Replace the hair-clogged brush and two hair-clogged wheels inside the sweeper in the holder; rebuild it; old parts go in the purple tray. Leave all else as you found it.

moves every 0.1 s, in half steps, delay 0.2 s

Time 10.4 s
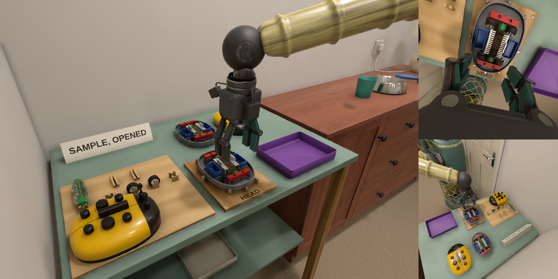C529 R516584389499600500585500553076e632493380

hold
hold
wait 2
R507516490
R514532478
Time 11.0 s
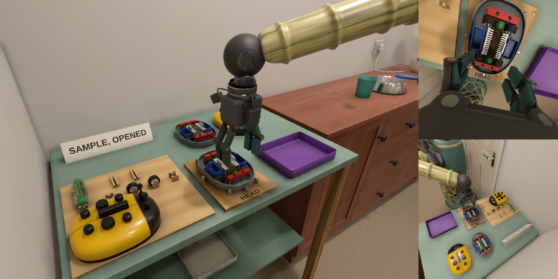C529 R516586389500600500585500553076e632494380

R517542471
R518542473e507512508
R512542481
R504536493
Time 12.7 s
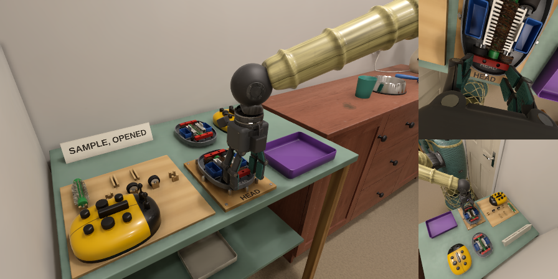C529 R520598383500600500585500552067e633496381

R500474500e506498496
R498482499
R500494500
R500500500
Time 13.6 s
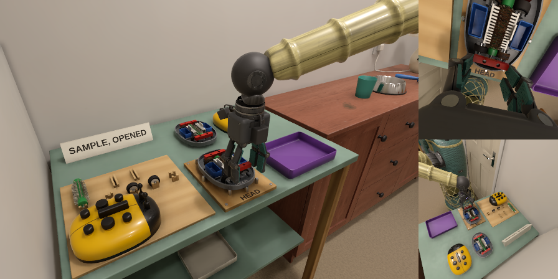C529 R520593383500600500585500552067e632494380

R424494447e419482492
R420502445e412482488
R420506445e412486487
R424520447e412494488
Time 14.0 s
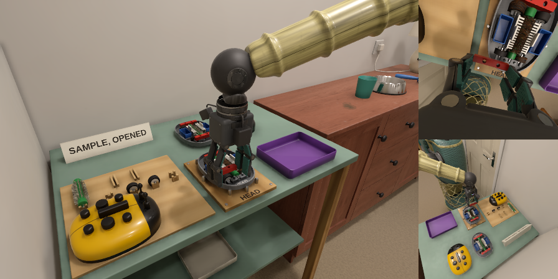C529 R505590373501600501585499552067e615489377

R432538454e414502492
R452554466e433512499
R475558483
R493544496499500502500
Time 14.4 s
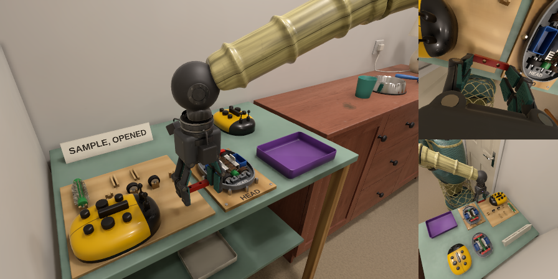C529 R490597363501600501585499552067e597489375

R500528500
R501512498
R501504498500500500511
R500500500
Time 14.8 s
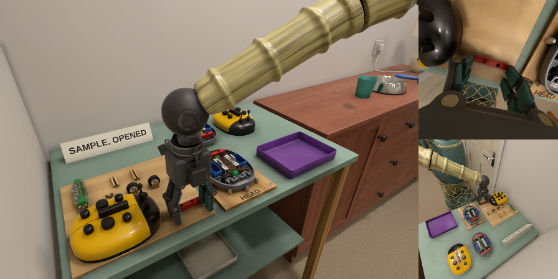C529 R488605362500600500585500552067e593491376

hold
hold
hold
hold
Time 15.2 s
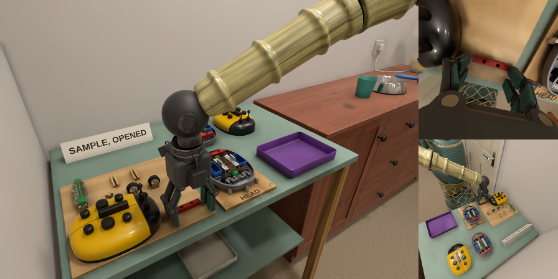C529 R488605362500600500585500552078e593491376

R500486500
R499468502e514494498
R503444513e528492499
R508430529e537490499
R513440558
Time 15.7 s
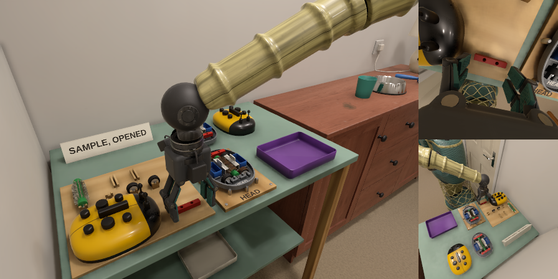C529 R488599363500600500585500552078e597489376

R518462583
R521482599e538522522
R521494603e534530526
R521500603e526528524
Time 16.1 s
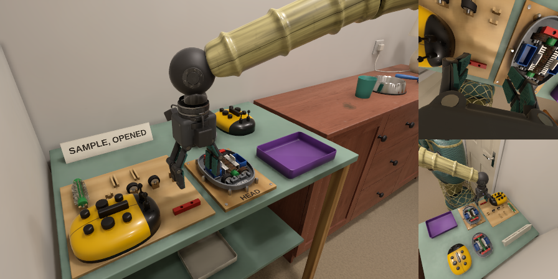C529 R492589379500600500585500552078e606491379

R519500602e522526523
R520500600e519526521
R521506599e515528519
R518522583e509528518
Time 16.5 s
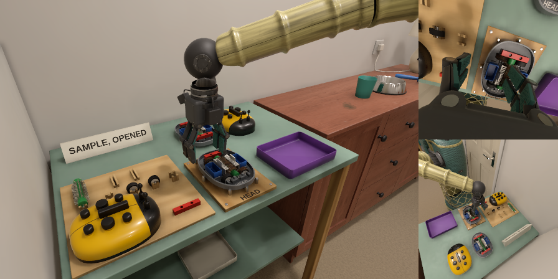C529 R496589402500600499585500552078e611498384

R513538563
R504544536
R501540512
R499522497
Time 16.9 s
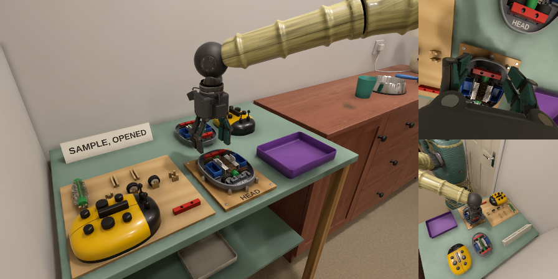C529 R500596417500600499585500552078e612504388

hold
hold
R500500500500498500478
R500500500
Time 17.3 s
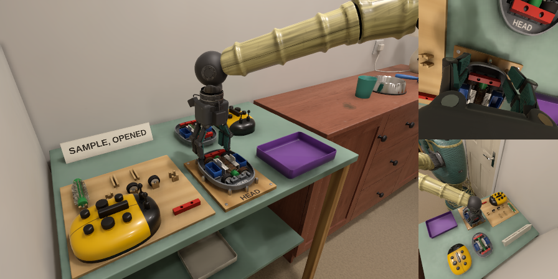C529 R500599416500600500585500552078e611504388

hold
hold
hold
hold
hold
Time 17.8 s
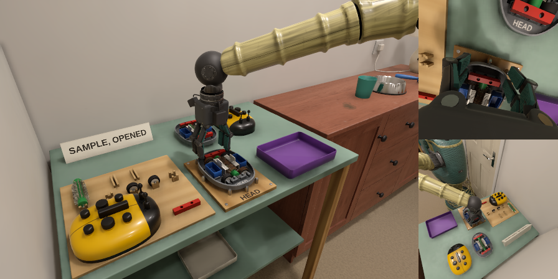C529 R500599417500600500585500553075e611504388

hold
hold
R502496501
R502492501
R502488501
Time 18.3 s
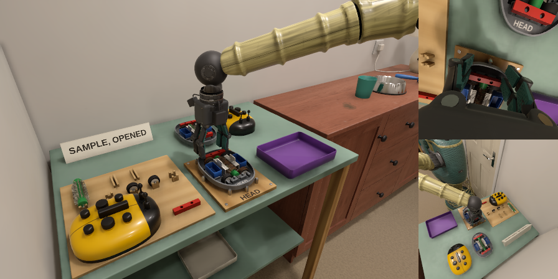C529 R499599416500600500585500553067e611504388

R501488498
R501480498e505498498
R500474500
R500482500
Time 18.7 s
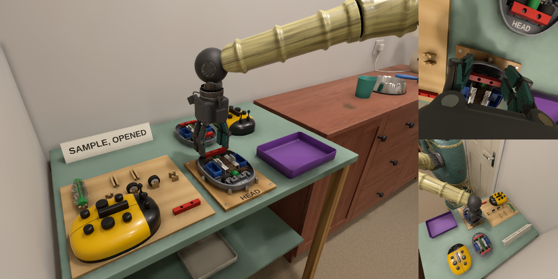C529 R500596416500600500585500553067e612503387

hold
hold
hold
hold
R486482479
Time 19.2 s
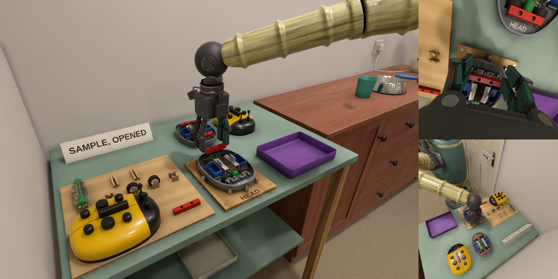C529 R500594417500600500585500553067e612503387

R471468456
R456474432e468476484
R445490415e455480483
R440502411500502500500e447480480
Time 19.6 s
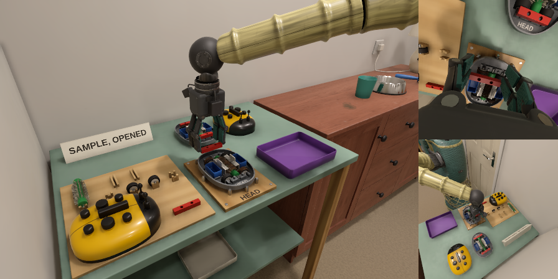C529 R494589408500600500585500553067e608499384

R440506411e444482478
R444520413e442490481
R448540422e441500488
R466560449e452512498
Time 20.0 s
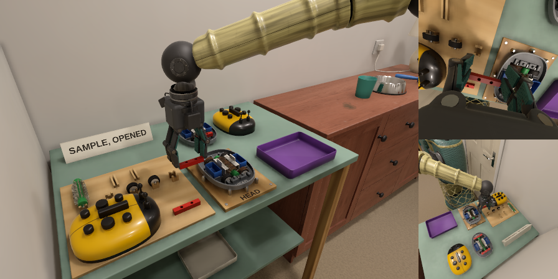C529 R481591388500600501585499552067e595495380

R482568473e468520506
R493550492
R498530499
R500512500
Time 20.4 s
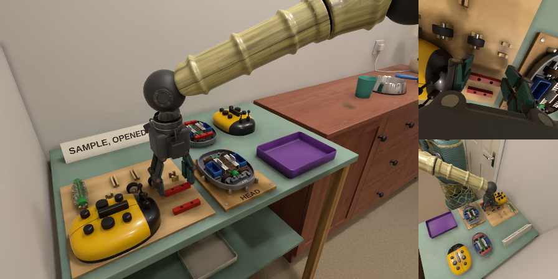C529 R476604381500600500585500552067e586498380

R501502498500500500511
hold
hold
hold
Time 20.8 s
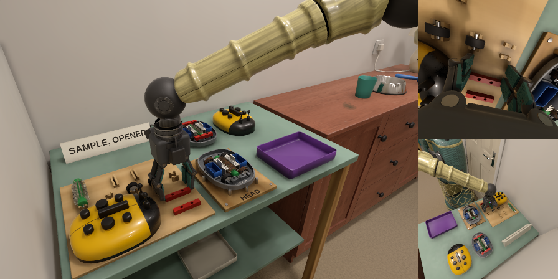C529 R476605381500600500585500552078e586499380

hold
R500500500
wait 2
R500486500
R502468501
R511440505e528480494
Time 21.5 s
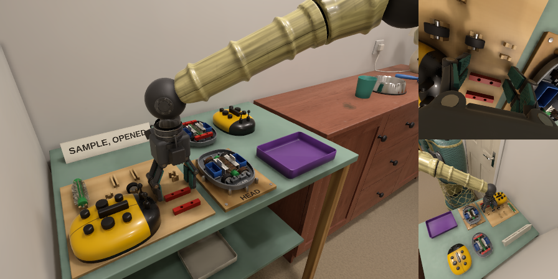C529 R476605381500600500585500552078e586498380

R523420512500500500476e546476494
R550428526e565480500
R573450537500500500460e584488507
R587476549500500500465e592500514
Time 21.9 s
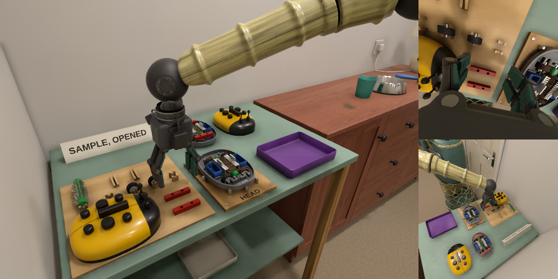C529 R479591383500600500585500552074e596493379

R592496552500500500477e591510515
R581516544e577516517
R562532532e553520516
R534540517
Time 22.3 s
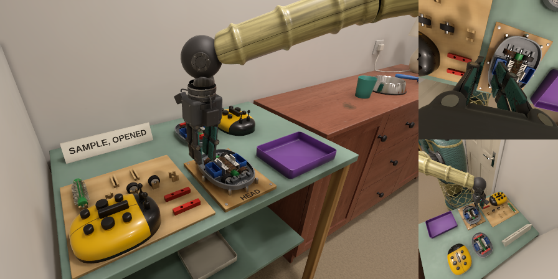C529 R499587394499600500585501552016e616495382

R509538505
R498522499
R500506500
hold
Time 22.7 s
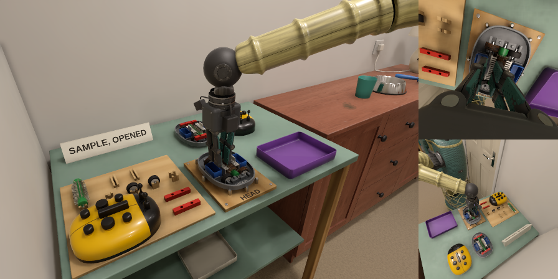C529 R505595397499600500585501552016e619498384

R498500499500500500484
hold
hold
R501498498
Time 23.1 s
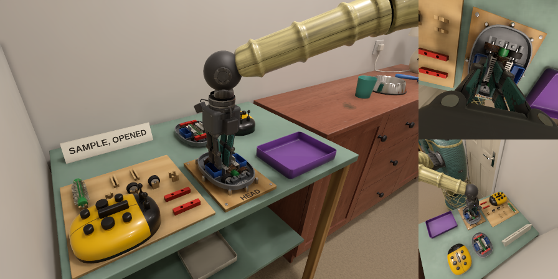C529 R505596397499600500585500552010e618498384

hold
hold
R500474500
R496450500e505488491
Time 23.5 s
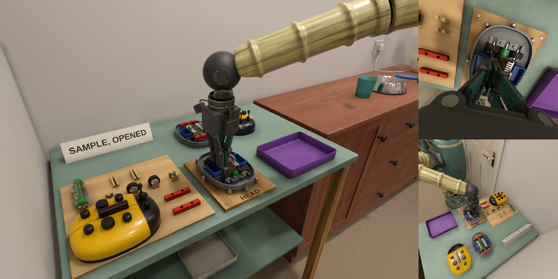C529 R505595397499600500585501552002e619498384

R472444497e480486490
R441456497e447486489
R413476498e417492491
R403492497e403502493
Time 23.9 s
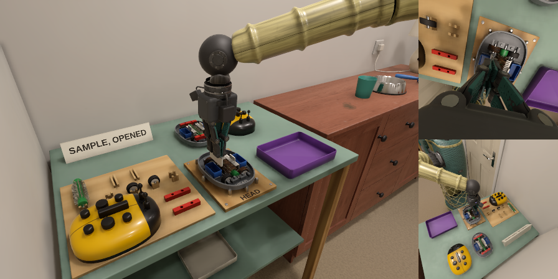C529 R498585397499600500585500552002e614494382

R398498497500500500500e399506491
R395500498e400512489
R395500498e401516487
R396500496e403520484
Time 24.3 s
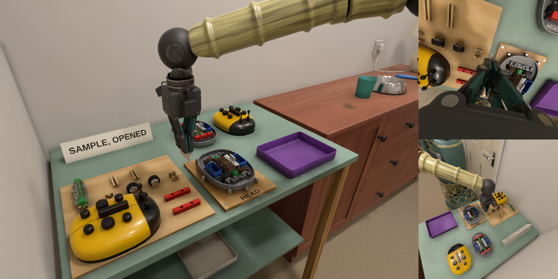C529 R476584397501600499585500552002e592496380

R396500496e404522482
R398502497e405528480
R411512499
R428524499
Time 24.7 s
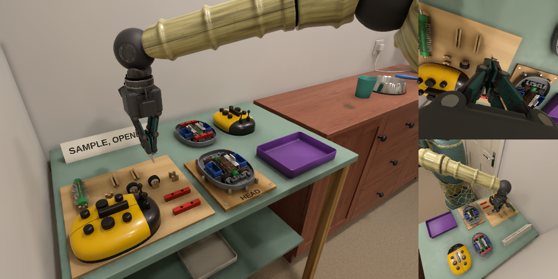C529 R453584396501600499585500552002e569501376

R460524500
R488518501
R501508503
hold
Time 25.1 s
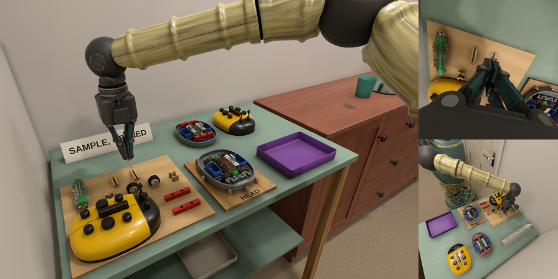C529 R443588396500600500585500552002e559506374

hold
hold
hold
hold
hold
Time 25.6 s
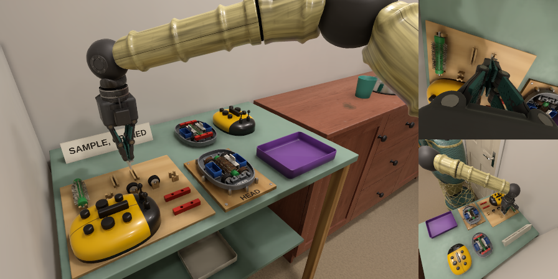C529 R443589396500600500585500552002e559506374

R484506487505500494500
R465512475509500487500
R453518469512498481500e417518455
R456520471513498480500e418524453
R472526481509500487500
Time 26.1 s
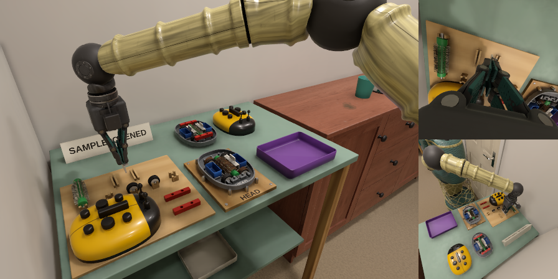C529 R436592391511599506584487553002e548508368

R483526489
R496520495
R499516497
R496510498
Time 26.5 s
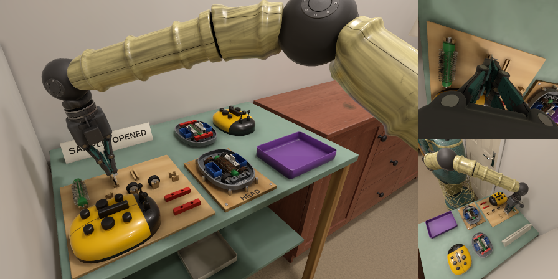C529 R433596390515598509584483552002e540511363

R496504498
R496502498
R497500496499500502500
R499500497496500507500
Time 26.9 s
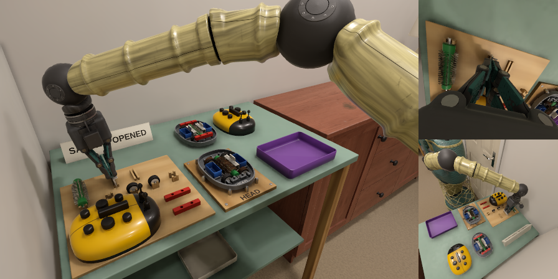C529 R432598389515598509584483552002e539512363

R502502501491500513500
R507504504488500519500
R509504505488500519500
R507502504492500512500
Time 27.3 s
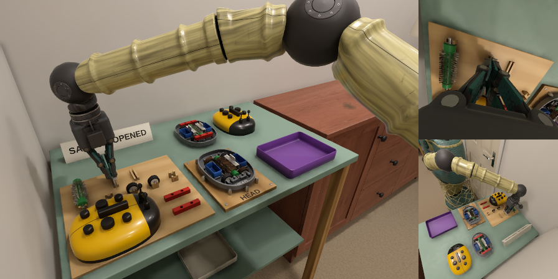C529 R433599390506600504585493553002e545511367

R504504502495500506500
Re508508511
R504502502500500500500
hold
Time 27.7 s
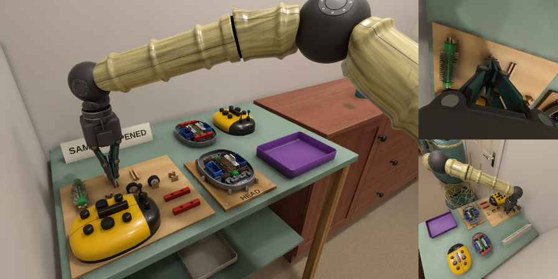C529 R434599390500600500585500553002e550512371

hold
R502500501501500498510
hold
R498498499
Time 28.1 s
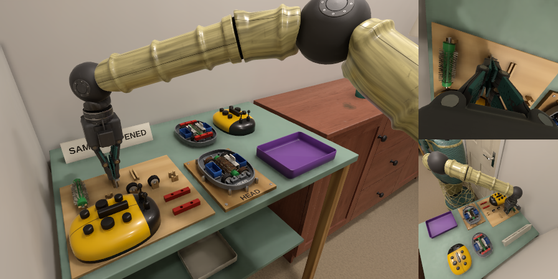C529 R434600390500600500585500553012e550512372

R498498499
R499498497
R500486500
R504470500
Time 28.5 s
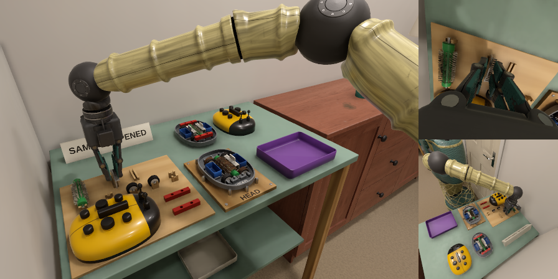C529 R434599390500600500585500553016e549512371

R521450502
R542442506e549464509
R571452511e574462522
R591474515e590464526
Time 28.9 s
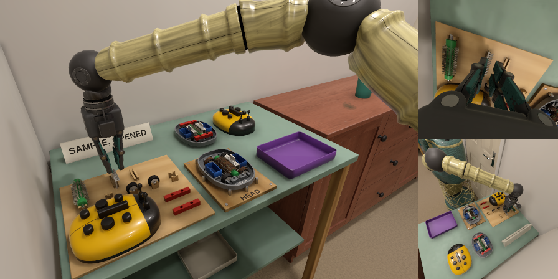C529 R439590391500600500585500553016e555506372

R600490515500500500500e596468527
R603496515e597474525
R602500516e597480525
R604500517e596484523
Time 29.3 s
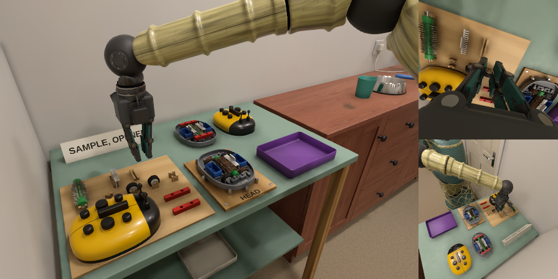C529 R460586394500600501585500553016e576499377

R604500517e596488518
R602500516e596492515
R600500515e595494513
R602500516e598498510
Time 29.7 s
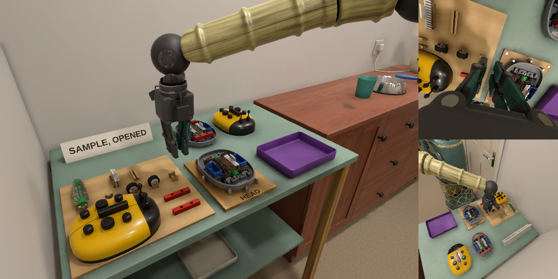C529 R486586398499600500585500553016e598496381

R602500516e597502507
R599504517e596506506
R587516515e580512507
R566532511e559518508
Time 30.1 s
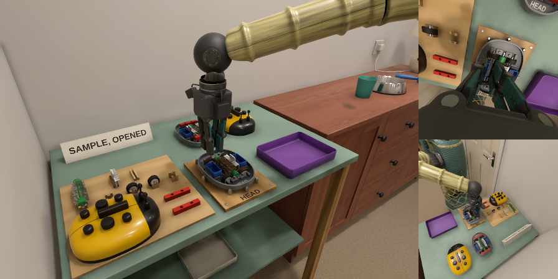C529 R505587401499600500585500553016e621496383

R538540506e528518507
R511538501e503512508
R498522499
hold
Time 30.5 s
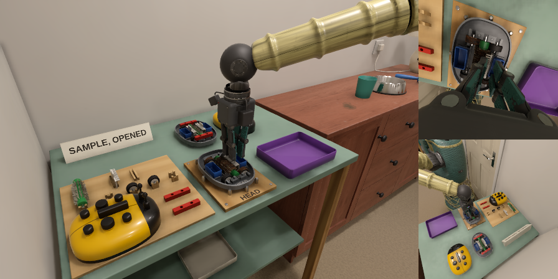C529 R515594402500600500585500553016e629500385

hold
R500498500500500500484
hold
hold
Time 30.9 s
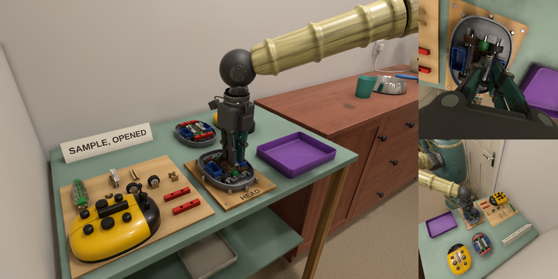C529 R515595402500600500585500553016e628500385

hold
hold
hold
R500474500
R496450500
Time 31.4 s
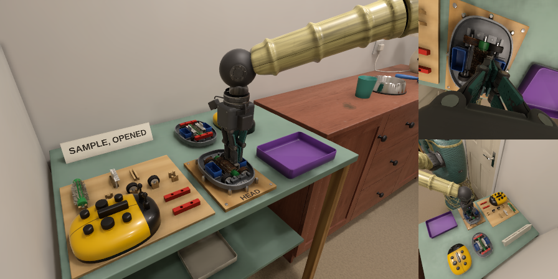C529 R515595403500600500585500553002e628500385

R472444497e480482490
R443456498e450486492
R419478501e421490496
R406492499e407496497
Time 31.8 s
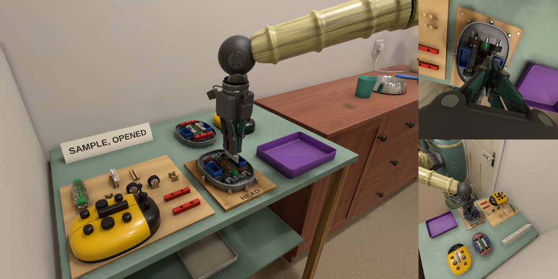C529 R510586403500600500585500553002e623496383

R401498501e403500495
R401500501e403504495
R399500500e404508494
R399500500e406514490
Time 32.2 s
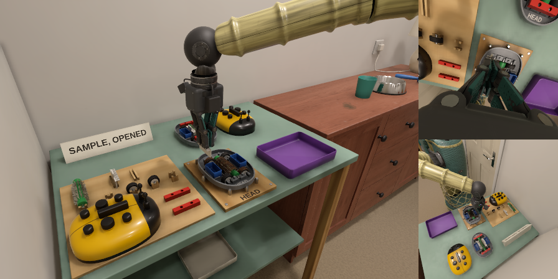C529 R490584403501600500585499553002e602496382

R401500501e405518487
R403502500e408520486
R415512499e419524487
R430524500e433526490
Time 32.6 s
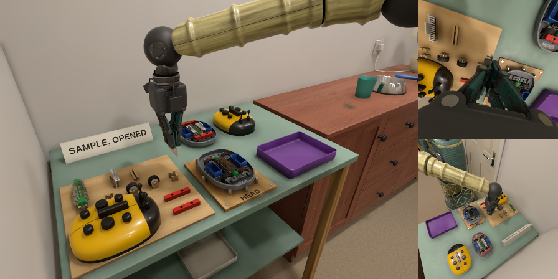C529 R468584403501600500585500553002e580500379

R461526502
R488518501
R502508501
R502502501
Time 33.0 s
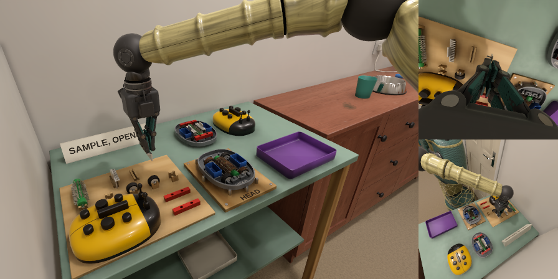C529 R455588404501600500585500553002e570504378

hold
hold
hold
hold
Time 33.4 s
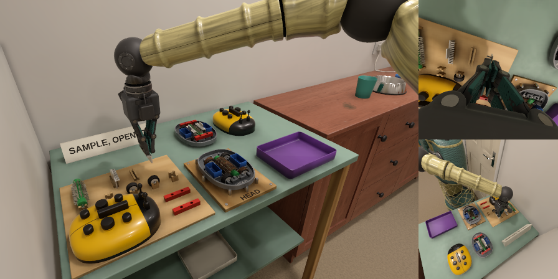C529 R455589404500600500585500553002e571504378

hold
R482504486504500493500
R466510474509500487500
R455518466512500481500
R457520466513500480500e416512457
R469522477509498487500
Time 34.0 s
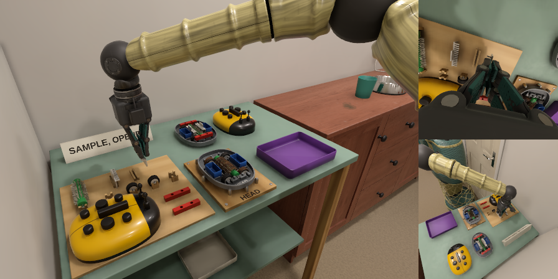C529 R449591399509599505584490553002e559504372

R483526489
R496520495
R499516497
R496508498
